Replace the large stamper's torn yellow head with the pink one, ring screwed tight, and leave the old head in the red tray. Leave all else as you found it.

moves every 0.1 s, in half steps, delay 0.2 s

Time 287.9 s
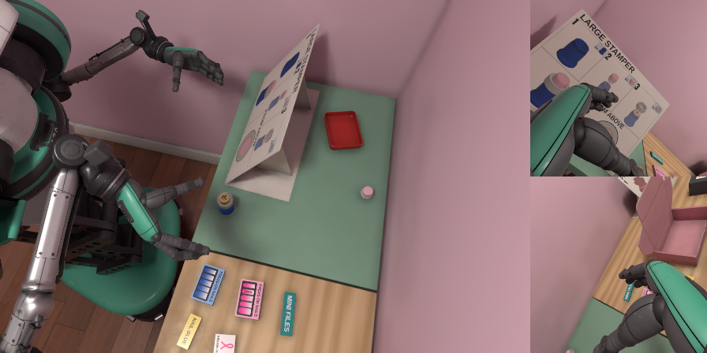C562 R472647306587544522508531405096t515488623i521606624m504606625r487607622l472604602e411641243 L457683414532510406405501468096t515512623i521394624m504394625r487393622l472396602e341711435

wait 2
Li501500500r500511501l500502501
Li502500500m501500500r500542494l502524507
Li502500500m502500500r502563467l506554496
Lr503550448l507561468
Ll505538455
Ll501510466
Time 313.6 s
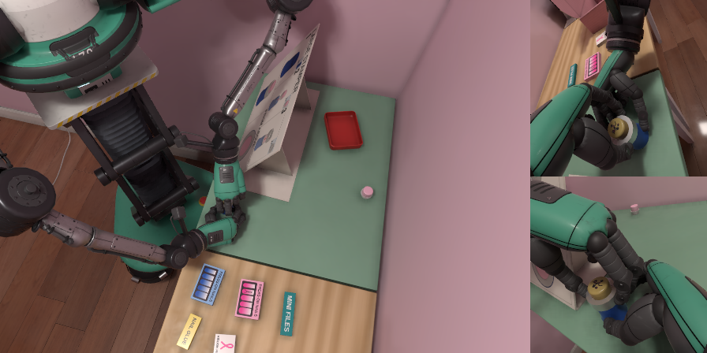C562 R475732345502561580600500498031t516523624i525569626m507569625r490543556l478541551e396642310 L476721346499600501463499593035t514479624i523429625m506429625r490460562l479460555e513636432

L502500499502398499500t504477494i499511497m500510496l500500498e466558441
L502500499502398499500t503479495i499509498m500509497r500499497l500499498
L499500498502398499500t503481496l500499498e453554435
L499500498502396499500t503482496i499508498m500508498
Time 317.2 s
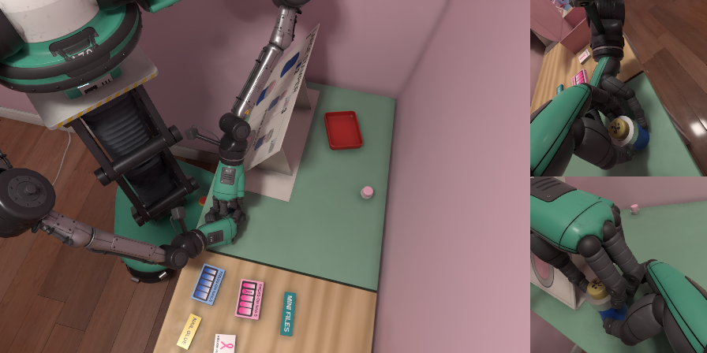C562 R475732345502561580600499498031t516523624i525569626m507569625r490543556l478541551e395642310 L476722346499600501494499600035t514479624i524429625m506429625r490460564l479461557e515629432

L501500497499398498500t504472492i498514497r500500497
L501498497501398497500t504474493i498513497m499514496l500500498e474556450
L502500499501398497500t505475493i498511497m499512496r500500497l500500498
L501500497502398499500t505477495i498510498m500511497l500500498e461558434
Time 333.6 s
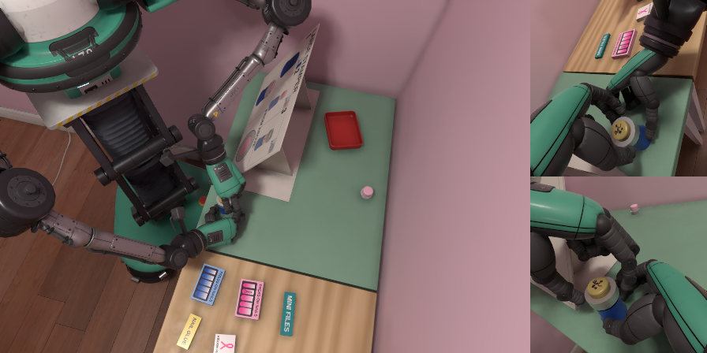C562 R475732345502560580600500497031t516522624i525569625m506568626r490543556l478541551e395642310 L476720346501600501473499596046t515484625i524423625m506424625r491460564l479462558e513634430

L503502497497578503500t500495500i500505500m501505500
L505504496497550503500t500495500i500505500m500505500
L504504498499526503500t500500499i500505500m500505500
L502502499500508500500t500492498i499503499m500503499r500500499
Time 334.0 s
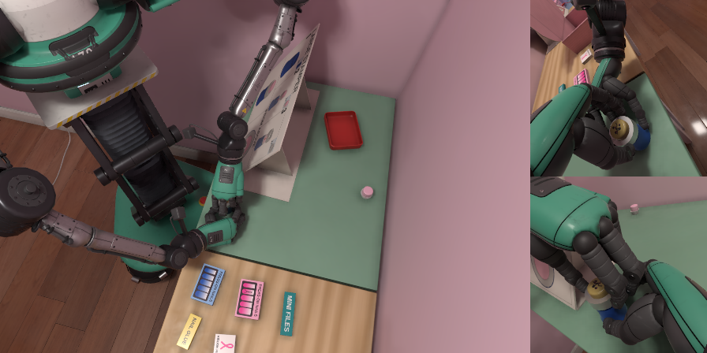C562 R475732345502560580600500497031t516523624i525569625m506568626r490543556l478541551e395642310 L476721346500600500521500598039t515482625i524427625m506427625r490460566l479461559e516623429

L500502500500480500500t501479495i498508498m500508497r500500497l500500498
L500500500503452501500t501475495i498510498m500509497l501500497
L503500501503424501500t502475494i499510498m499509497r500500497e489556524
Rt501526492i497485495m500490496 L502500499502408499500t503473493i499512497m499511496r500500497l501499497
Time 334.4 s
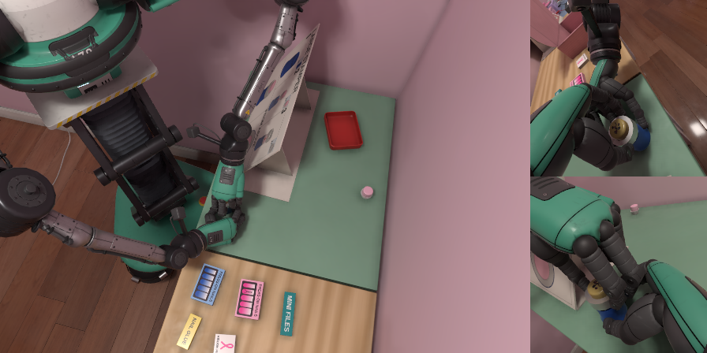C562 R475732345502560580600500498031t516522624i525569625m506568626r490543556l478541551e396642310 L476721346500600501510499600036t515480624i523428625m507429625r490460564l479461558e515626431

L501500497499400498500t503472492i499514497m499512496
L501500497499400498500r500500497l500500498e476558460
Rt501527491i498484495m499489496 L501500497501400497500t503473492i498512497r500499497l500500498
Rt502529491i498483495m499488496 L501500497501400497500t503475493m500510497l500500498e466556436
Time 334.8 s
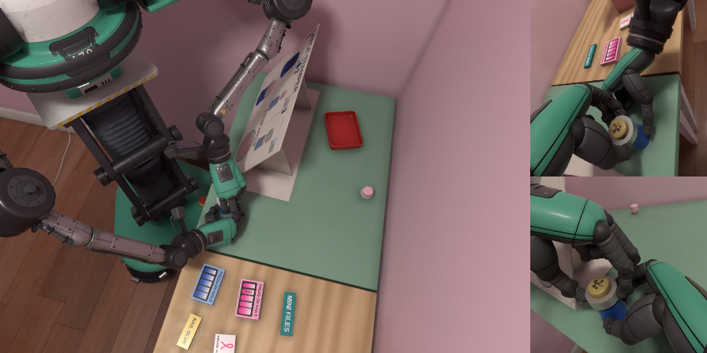C562 R475732345502560580600500498031t516523624i524569625m507569625r490543556l478541551e396642310 L476721346499600500438500578035t514479624i524429625m506429625r490460560l479460554e512638429

L499500498502398499500t503476494i498511497r500499497l500499498
Rt502530490i498482495m499487496 L501500497502398499500t503478494i499510497m500509497l500499498e456554436
L499500498502400499500t503478495i499510498r500499498
L499500498504402498500t503479495i499509498m500508497l500499499
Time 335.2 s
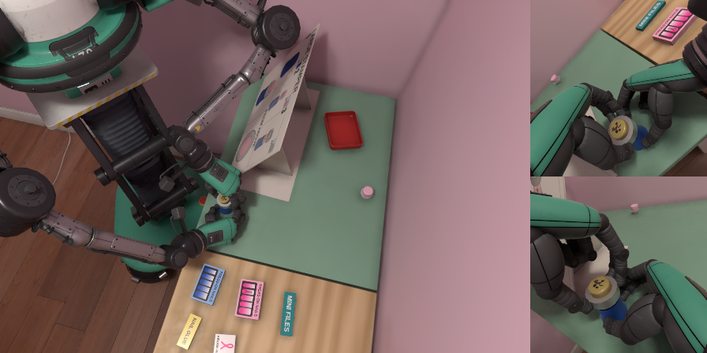C562 R475732345502560580600500498031t516523624i525569625m506569625r490543556l478541551e396642310 L476720346499600499402499517036t514480624i524429625m506429625r490459557l478459552e504650417

L499500498502414499500r500499499e452540458
Rt501528491i497483495m500488496 L499500498502432499500t502485497i499507499m500506499e466520467
L499500498502462499500t501496500i500502500m500502500
Lt500501500i500499500m500499500r500501500l500501500
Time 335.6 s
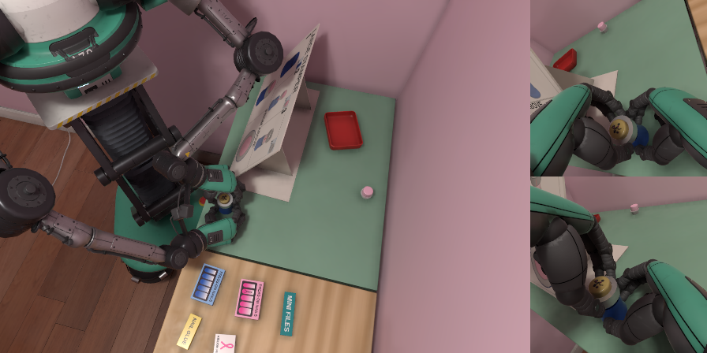C562 R475732345502560580600500498031t516523624i524569626m506569626r490543556l478541551e396642310 L476720346500600500407500463036t514480624i524428625m506428625r490458556l478458551e495657409

L500500500500500500500t500501500i500499500
Lt501501500i500498500m500498500
Lt501502500i500498500m500498500
Rt501527492 Lt501504500i500496500m500496500
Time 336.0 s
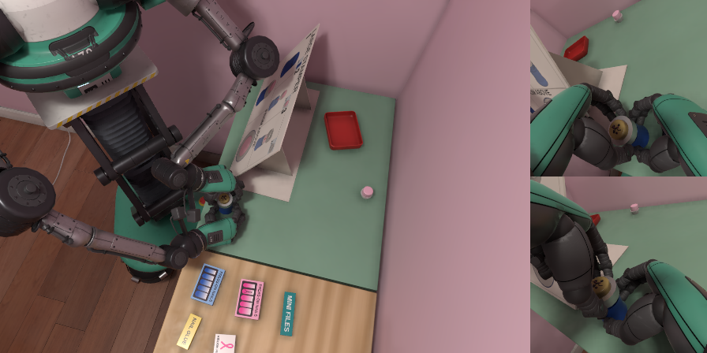C562 R475732345502560580600500498031t516523624i524569626m507569625r490543556l478541551e396642310 L476720347500600500408500462040t514482624i524427625m506426625r490459556l478459551e494658408

Li500498500m500497500
L500498500500506500500t500502500i500498500r500501502l501501503
L500496500500520500500r500501506
L502496499500546500500t501499500l501501506
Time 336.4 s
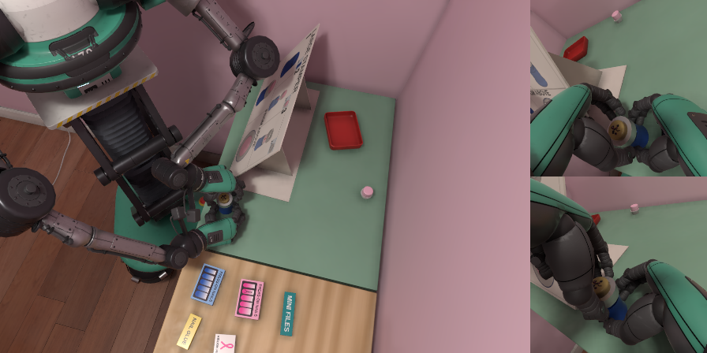C562 R475732345502560580600500498031t515523624i524569625m507569625r490543556l478541551e396642310 L476720346500600500406500465047t514485624i524423625m506423625r490460558l478460553e495658408

L502496499498576501500e542462528
L501498502498596501500m501500500r500500502l501501503
L499498503500602500500r500500502l500500502
L499498503500602500500r500500502l500500502e548442556
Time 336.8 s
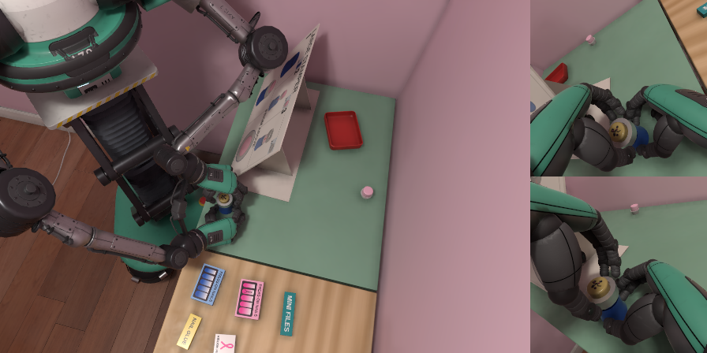C562 R475732345502560580600500498031t515523624i524569625m507569625r490543556l478541551e396642310 L476720346500600500401500511047t515484624i524423625m506423625r490460563l479461557e502651414

Rt502526492i498485495m499489496 L500498500499604503500r500500502
L500498500499604503500r500500502
L500500500498604501500e530442561
L500500500496604502500
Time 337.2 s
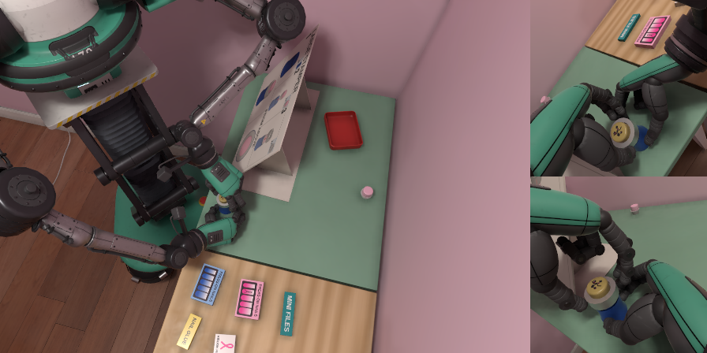C562 R475732345502560580600500498031t516523624i524569625m506569625r490543556l478541551e396642311 L476720346500600501434499576047t515484624i524423625m507423625r490460565l479461559e511639426

Rt502528491i498484495m499488496 L500500500497604503500
L502502499499590503500t500495500i500505500m500504501e516444506
L503504497499564503500m500504501
L503504497499538503500t500495500i500505500m500505500
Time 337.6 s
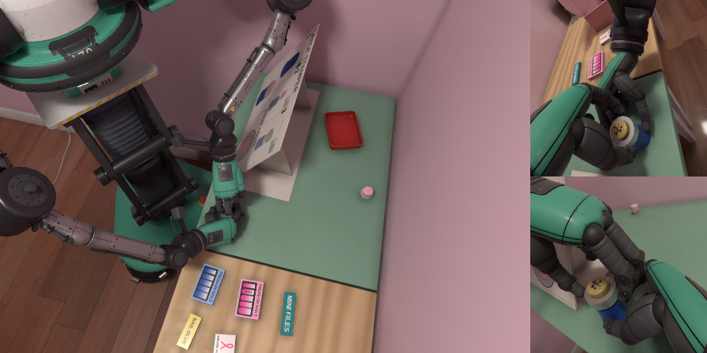C562 R475732345502560580600500498031t516523624i524569625m506569625r490543556l478541551e396642311 L476720346501600501500499600044t515483624i524424625m507424625r490460566l479461559e515628432

L502502499499520503500t500501500i500505500m500505500
L500500500500498500500t500489498i499505499m500505498r500500499l500500499
L499500498500468500500t501476494i498510497m499510496r500500497l501500497
L500500500500442500500t502467490i498514496m499513495e491544519
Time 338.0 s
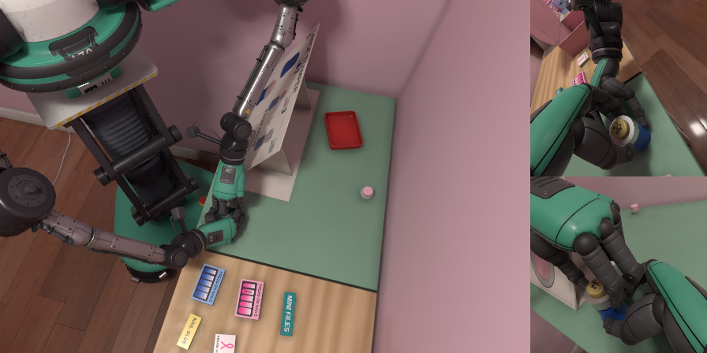C562 R475732345502560580600500498031t516523624i524569625m506569625r490543556l478541551e396642310 L476721346500600500517499599038t516482624i524429626m507429625r490460566l479461559e516624430

L502500499500422500500t503470491i498513497m499512496r500500497l501499497
L501498497500410500500t503470492i499514497m500513496r500500497l501500497
L501498497502406499500t503471492r500500497l500500498e480554469
L501500497502408499500t503473493i498513497m500512496r500500497l500500498
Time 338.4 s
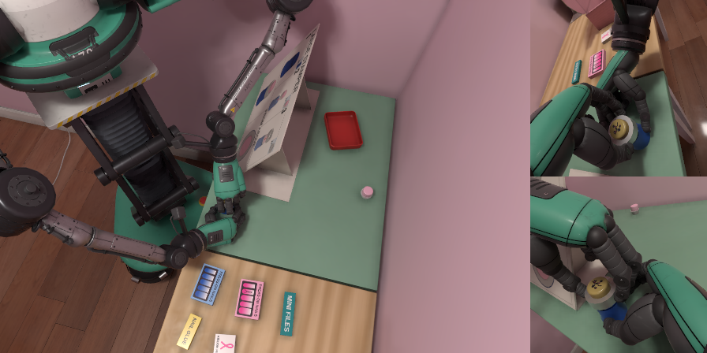C562 R475732345502560580600500498031t516523624i524569625m506569625r490543556l478541551e396642310 L476721346499600500459499591035t514479624i524429625m506430625r490460561l479461555e513635432

L501500497501408497500t503476494i498511498m500511497r500500497l500500498e474550444
L499500498501406497500t504479495i498510498m500509497r500499497l500499498
L499500498501406497500t503481496i499509498
L499500498502406499500t503482496i499508498m500508498l500499499e456548443
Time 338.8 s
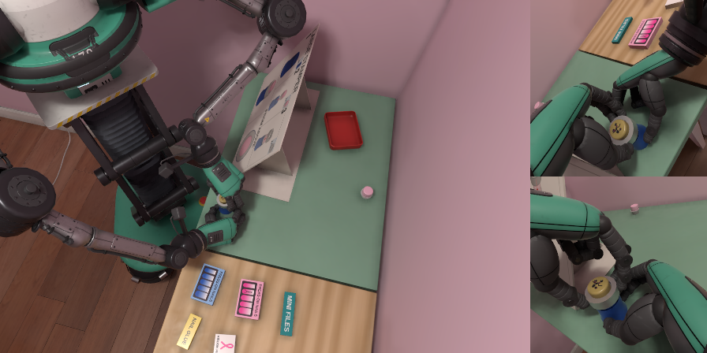C562 R475732345502560580600500498031t516523624i524569625m506569625r490543556l478541551e396642310 L476720346499600500411499546035t514480624i524429625m506430625r491460558l479460552e508645422

L501500497502408499500t503483496m500507498r499499499l500499499
L501500497502412499500i499507498
L499500498502422499500t504482496i499508498r499499499l500499499
L499498498502444499500t504480496i499509498m499508497r500498499e470524471
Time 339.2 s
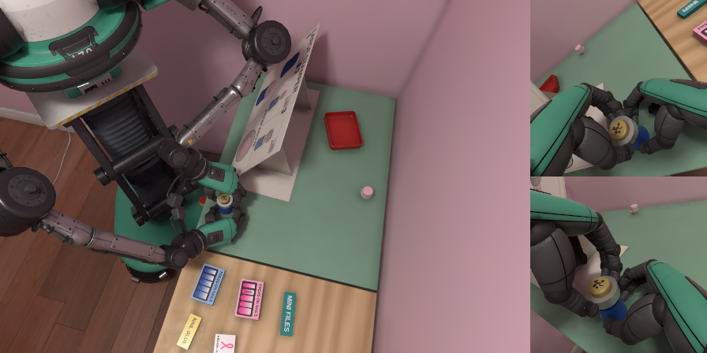C562 R475732345502560580600500498031t516523624i524569625m506569625r490543556l478541551e396642311 L476720346499600499400499492036t514480624i524429625m506429625r490459557l478459551e499655413

L499494498502472499500t504478495i498510498m499509497
Lm500510497
L501494497t502478495i498511498
hold
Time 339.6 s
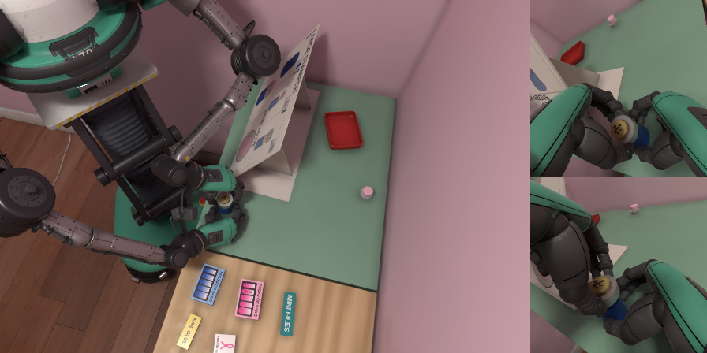C562 R475732345502560580600500498031t516523624i524569625m506569625r490543556l478541551e396642310 L476720347500600500406500467035t516479624i523429625m506430625r490457556l478458551e495658409

hold
hold
L499488498t502480495i499511497m500509497e508488494
L503474497e517474488
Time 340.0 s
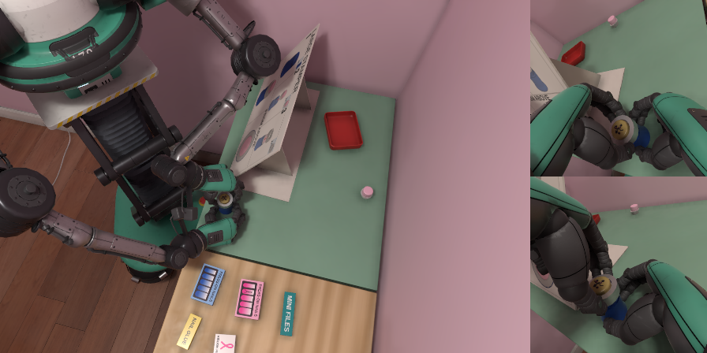C562 R475732345502560580600500497031t516523624i524569625m506569625r490543556l478541551e396642310 L476719346500600500406500467035t516479624i523429626m506429625r490457556l478458551e495658409

L518460486500504500500e523466488
L537456474500510500500e523464492
L560470457500514500500e521466493
L580488442500516500500e518468490
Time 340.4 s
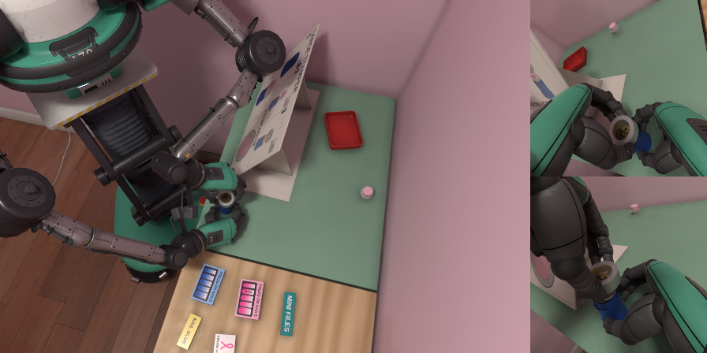C562 R475732345502560580600500498031t516523624i524569625m506569625r490543556l478541551e396642310 L479712344500600500405500470035t516480624i524429625m506430625r490457556l478458551e499652407

L584510438500520500500t501478495e512476488
L581526440500520500500e505482487
L565554453498522501500
L545574468497520499500
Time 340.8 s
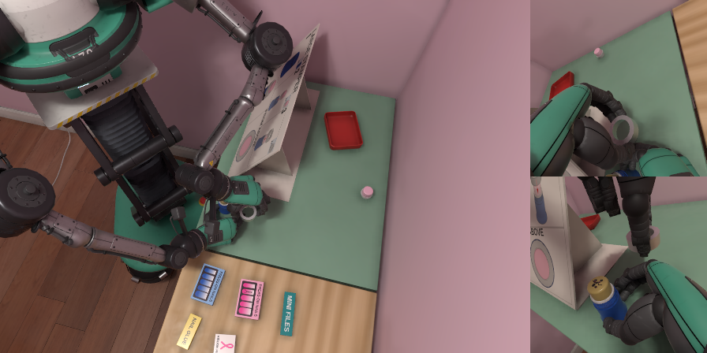C562 R475732345502560580600500498031t516523624i524569625m506569625r490543556l478541551e395642310 L496713332500600501402500482035t516480624i524429625m506430625r490457556l478458551e501646404

L522578484497518499500
L507568495498512501500t501484497i499508498m500507498
L500548500498506501500t500495499i500503499m500502499
L499532503t500501500i500499500m500499500
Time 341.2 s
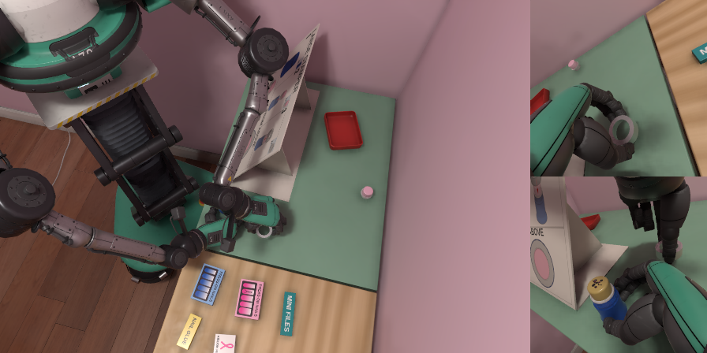C562 R475732345502560580600500498031t516523624i524569625m506569625r490543556l478541551e395642310 L502729327499600501400499495036t515480624i524429625m506430625r490457556l478458551e498650403

L498516501499502498500t500501500i500499500m500499500
Rt500528491 Lt500501500i500498500m500498500
L498500501500500500500t500502500i500498500m500498500
Lt500504500i500496500m500496500
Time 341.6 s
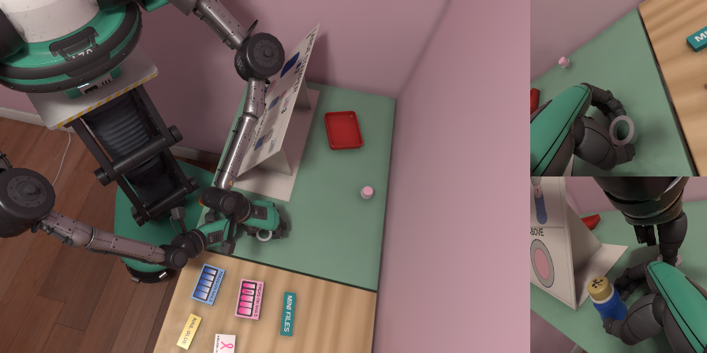C562 R475732345502560580600500498031t516523624i524569625m506569625r490543556l478541551e395642310 L502732327500600500400500496040t515482624i524427625m506427625r490457556l478458551e497651403

Lt500503500i500496500
Lt500501500m500497500r500501502l500501501
L502488499
L500470500t500496500i500502500m500502500r500503510l501502509
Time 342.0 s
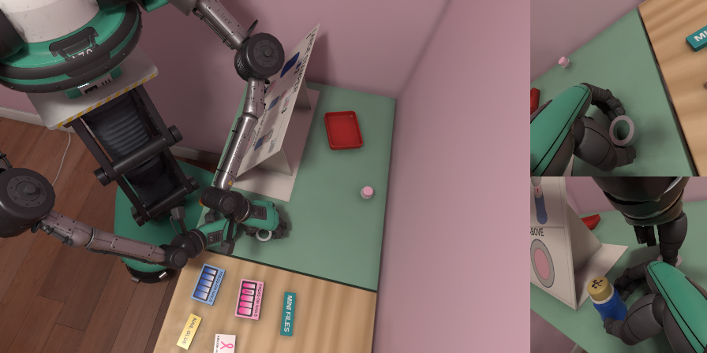C562 R475732345502560580600500498031t515523624i524569625m506569625r490543556l478541551e395642310 L502732327500600500400500496046t515485624i524423625m506424625r490457556l478459551e497651403

L498442501500502500500t500495500i499502500m500502500l501502508e522474506
L492422506502504499500t500489499i499505500m500505499r500501504l501501504e528464510
L476412519502506499500t500499500i500501500m500501500r500500502l500500502
L451420534503506501500t500494499i500503500m500503500r500499500l500499500
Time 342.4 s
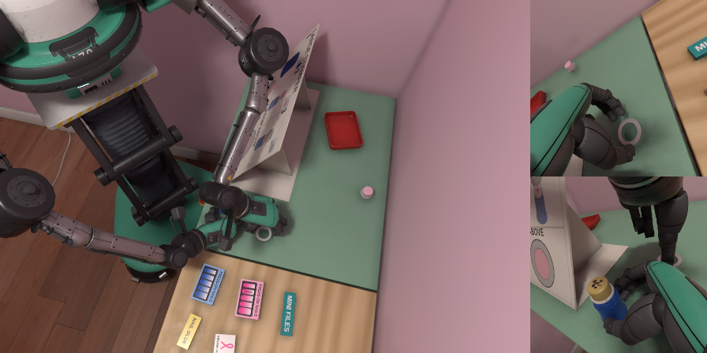C562 R475732345502560580600500498031t515523624i524569625m506569625r490543556l478541551e395642310 L501721328500600500400500497039t515479624i523425625m506426625r490460565l479461559e501647404

L430448549504508500500t500504500i500499500m500499500r500500501l500500501
L416474558504506500500m500499500
L415492560504506500500i500499500e498510512
L423496554503506501500e496510506
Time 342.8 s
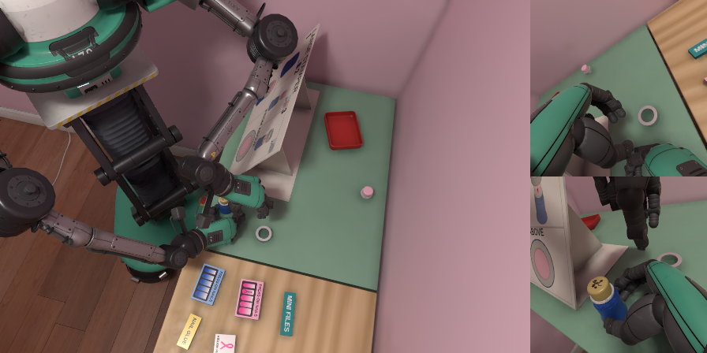C562 R475732345502560580600500498031t515523624i524569625m506569625r490543556l478541551e395642310 L486709338500600502400500502038t515480624i523426625m506427625r490460566l479461559e504645409

L443498539
L463500526503502501500
L481502512
hold
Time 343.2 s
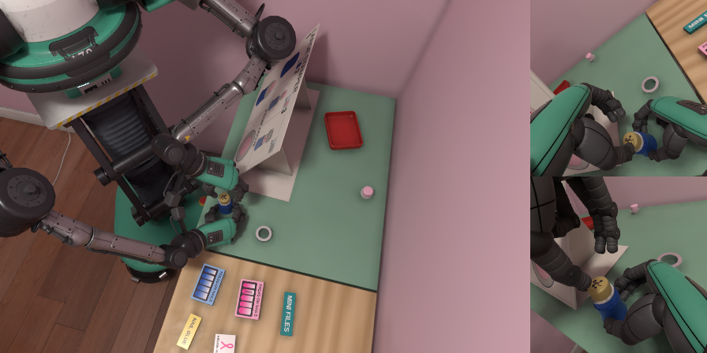C562 R475732345502560580600500498031t515523624i524569625m506569625r490543556l478541551e395642310 L476709345500600503400500505040t515481624i523426625m506426625r490460566l479461559e503647410

hold
hold
L503510501
L505522502
L506532504
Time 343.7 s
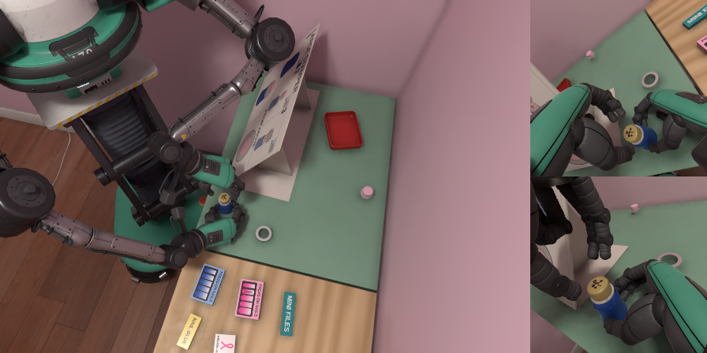C562 R475732345502560580600500498031t515523624i524569625m506569625r490543556l478541551e395642310 L475709346500600503400500505040t515481624i523426625m506426625r490460566l479461559e503648410

L505534502t500497500i500502500m500502500
L503532501t500492500i500508500m500507500
L500524500t500492500i500509500m500508500
L500514500t500496500i500501500m500501500
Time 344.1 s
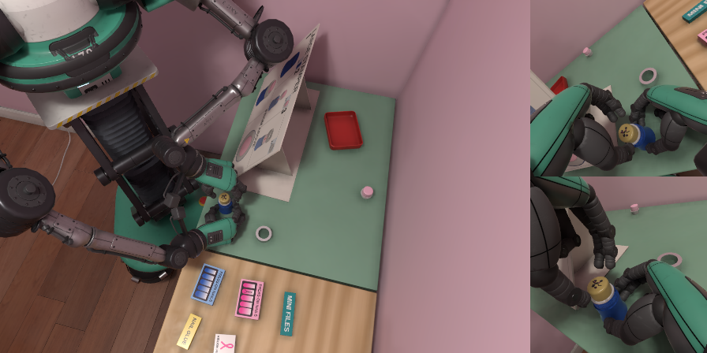C562 R475732345502560580600500498031t515523624i524569625m506569625r490543556l478541551e395642310 L476716346500600504400500505037t515479624i523427625m506427625r490460566l479461559e502650411

Lt500501500i500501500m500501500
Lt500503500i500504500m500504500
Li500504500m500504500
Li500504500m500504500
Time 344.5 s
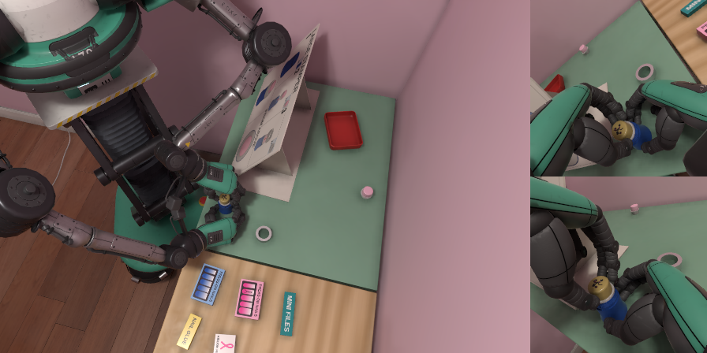C562 R475732345502560580600500498031t515523624i524569625m506569625r490543556l478541551e395642310 L476719346500600503400500505027t515475624i523434625m506433625r490460566l479461559e501651411

Lt500494499i500501499m500501499
Lt501488498i500503499m500503499r500500498l500500498
Lt501485497i499505498m500504498r500500497l501500497
L500492500m500505498r500500497
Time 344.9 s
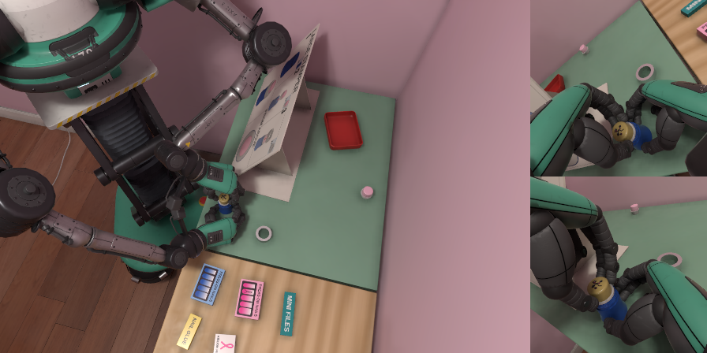C562 R475732345502560580600500498031t515523624i524569625m506569625r490543556l478541551e395642310 L476719346500600503400500505023t515474624i524436625m506436625r490460565l479461559e501651411

L500480500i499507498m500507497r500500497l501499497e507488497
L507460495503498501500r500500497
Rt502528491i497483495 L519438488506494499500r500500497l500500498
L537430475513490499500t500488497m499506498r500500497l500500498
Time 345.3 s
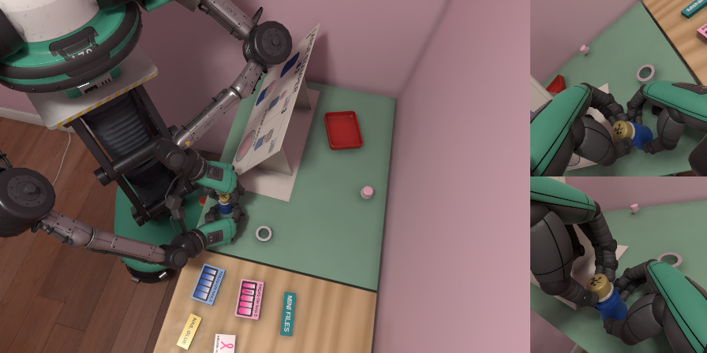C562 R475732345502560580600500498031t515523624i524569625m506569625r490543556l478541551e395642310 L476714346500600504400500504021t516472624i524437625m507436624r490460561l479460555e503649411

L565440459522482500500e506460458
L585454455526474500500r500499498l500499498e505440441
L596458459528472499500e505424439
L598460474525470498500e503422446
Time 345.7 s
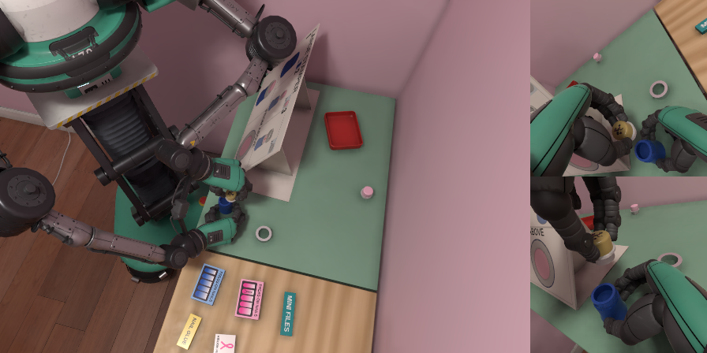C562 R475732345502560580600500498031t515523624i524569625m506569625r490543556l478541551e395642310 L486703341499599514400500494021t515472624i524437625m506436624r490460559l479460553e504640403

L598460491523468499500r499499499l500499499e503426462
L598462515519466498500e508432477
L598466537514464498500e514436496
L595478555509464496500r500499499e518444512
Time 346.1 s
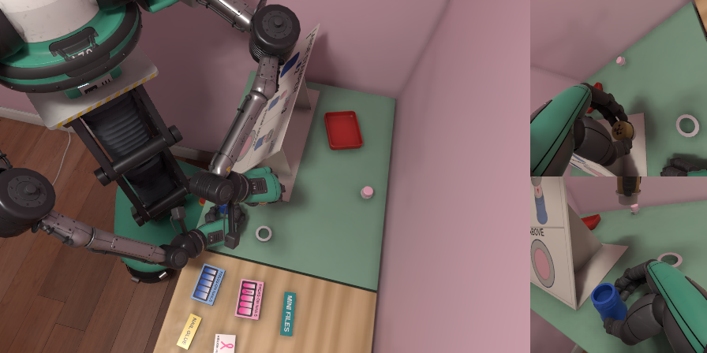C562 R475732345502560580600500498031t515523624i524569625m506569625r490543556l478541551e395642310 L508694339493594533405504469021t515472624i524437625m506436624r490459557l478459552e505625395

L591492570507464497500e521452528
L582504580503466497500e524466540
L576516587500470496500e526486552
L571522590496472495500e528502566
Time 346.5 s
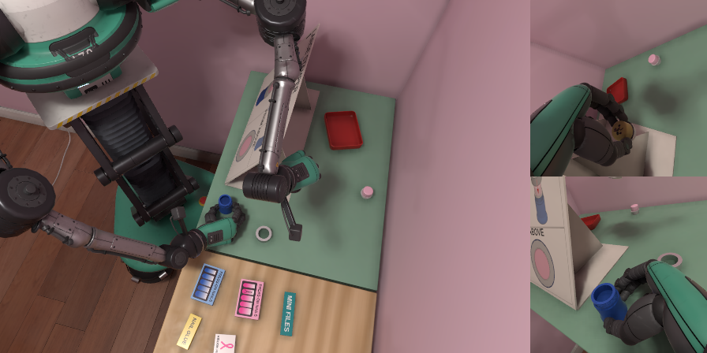C562 R475732345502560580600500498031t515523624i524569625m506569625r490543556l478541551e396642310 L525691350487593535415507449021t515472624i524437625m506436624r490458556l478459551e509615400

L566528589494472496500e524508568
L566530589493472494500e520508568
L566536589491472493500e516508567
L565540587488474492500
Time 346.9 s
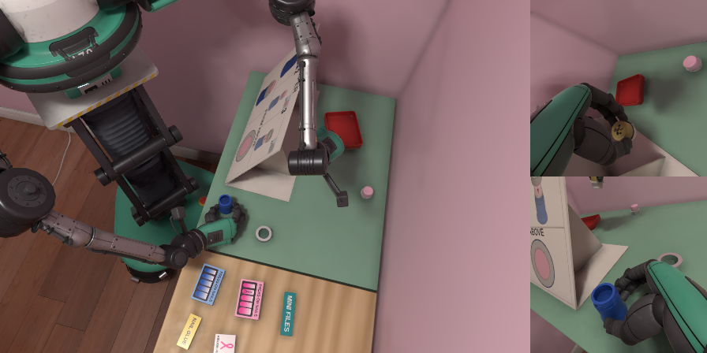C562 R475732345502560580600500498031t515523624i524569625m506569625r490543556l478541551e395642310 L539696369483594529427507432021t515472624i524437625m506436624r490458556l478459551e515616414

L566540585485474491500
L565544586485474491500
L563546586485474489500
L557548582487478490500
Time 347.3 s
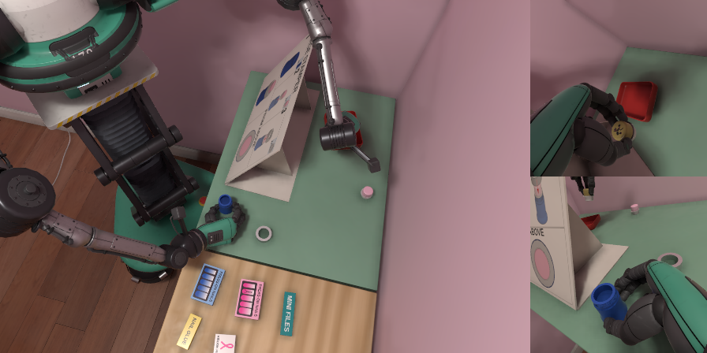C562 R475732345502560580600500498031t515523624i524569625m506569625r490543556l478541551e395642310 L553705387483597516443504418021t515472624i524437625m506436624r490458556l478459551e516619428

L544550577491484493500
L528548566
L515536546497496499500
L508520525
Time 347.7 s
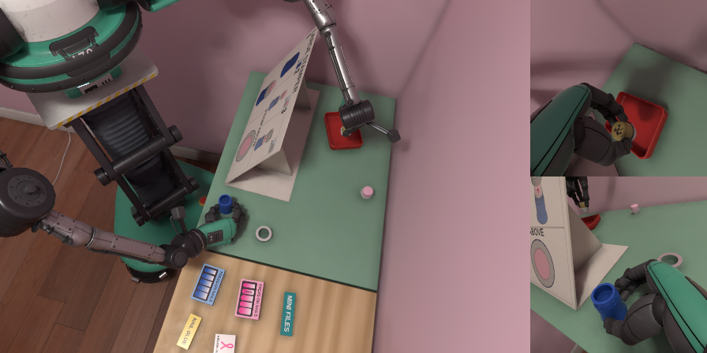C562 R475732345502560580600500498031t515523624i524569625m506569625r490543556l478541551e395642310 L564717405487599506455500411021t515472624i524437625m506436624r490458556l478459551e516622436

L502508510
hold
hold
hold
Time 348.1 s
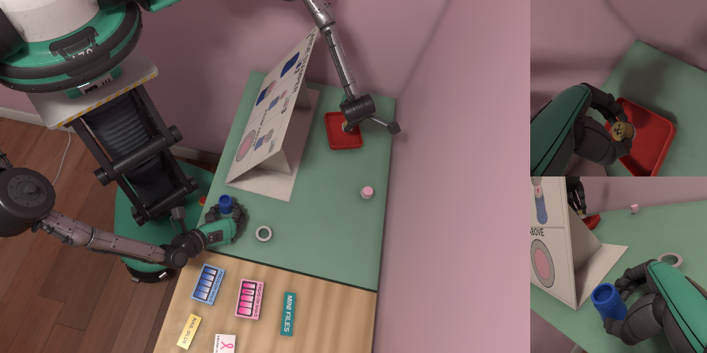C562 R475732345502560580600500498031t515523624i524569625m506569625r490543556l478541551e395642310 L565719408487599505456499410021t515472624i524437625m506436624r490458556l478459551e516623438

L501506497498500496500
L501514497497500493500
L499526498495500489500
L499534498493500488500t501490498i499504499m500504499r500499499
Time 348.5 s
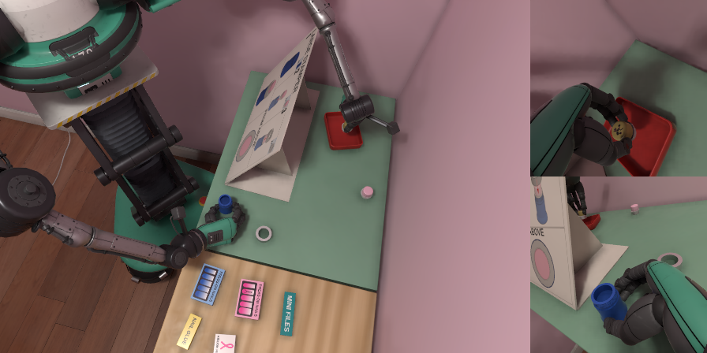C562 R475732345502560580600500498031t515523624i524569625m506569625r490543556l478541551e395642310 L565721408491599504456500410021t515472624i524437625m506436624r490458556l478459551e516624438

L499532498494500492500t500497500i500501500m500502500r500499500
L501522497498500494500t500501500i500499500m500499500r500501500
Lt500501500i500499500r500501500
L500502500t500502500i500498500m500498500
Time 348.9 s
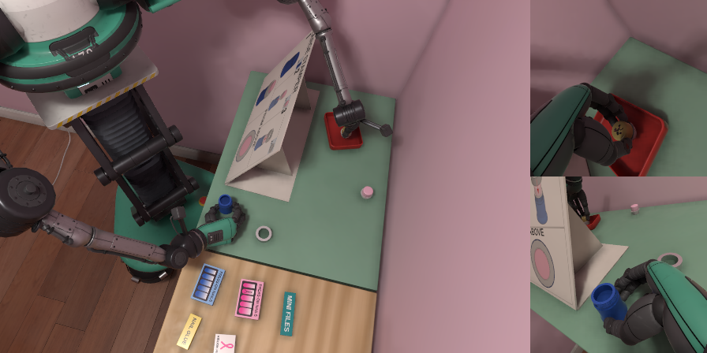C562 R475732345502560580600500498031t515523624i524569625m506569625r490543556l478541551e395642310 L565727407496600501456499410023t515474624i524436625m506435625r490458556l478459551e515626437

Lt500502500i500498500m500498500
Lt500505500i500494500m500494500r500500502l500501501
Lt500505500i500493500m500493500r500501504l500501504
Li500494500l500501503
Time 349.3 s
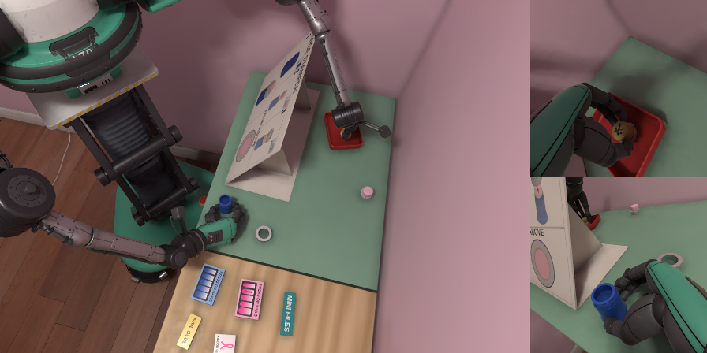C562 R475732345502560580600500498031t515523624i524569625m506569625r490543556l478541551e395642310 L565727407497600501456500410029t515476624i524433625m506432625r490458557l478459551e515626437

Li500496500r500501506l501501506
L500494500m500499500
L500482500r500500504
L502464495500502500500t500502500i500498500m500498500r500500502
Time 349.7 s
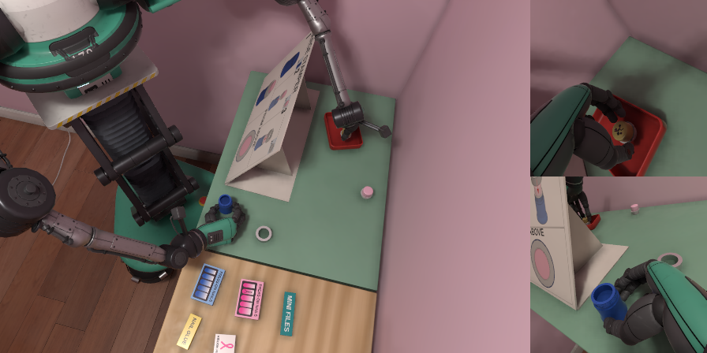C562 R475732345502560580600500498031t515523624i524569625m506569625r490543556l478541551e395642310 L565726407497600501456500410039t515480624i524426625m506427625r490460564l479461558e515626437

L506442482499506498500r500500502l500500501e504470516
Rt500528491m500487495 L511442459497510497500e506472498
L518466425496516495500
L522492404495522493500
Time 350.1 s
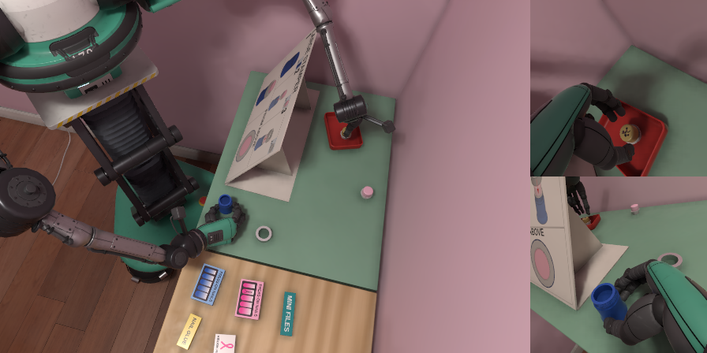C562 R475732345502560580600500498031t515523624i524569625m506569625r490543556l478541551e395642310 L566717403498600500452499412042t515482624i524425625m506425625r490460566l479461559e516621439

L522504393492526491500
L519506392492528491500
L515506392491528489500e492512434
L512506395491528489500e489508433
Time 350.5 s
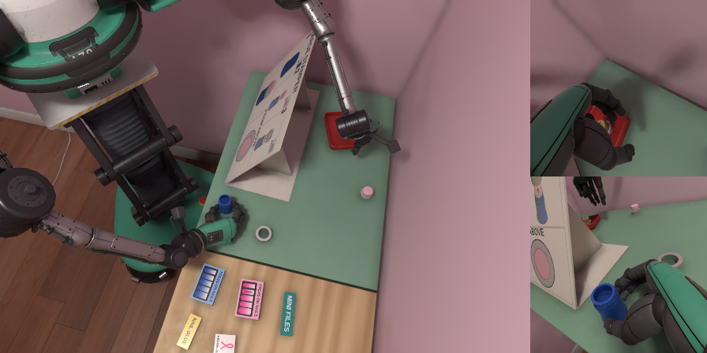C562 R475732345502560580600500498031t515523624i524569625m507569625r490543556l478541551e396642310 L572716379504600495435498424042t515482624i524425625m506425625r490460566l479461559e516624427

L509504403492526491500e487512443
L505504420494522492500e487514453
L503504445495516493500
L502502469496510495500
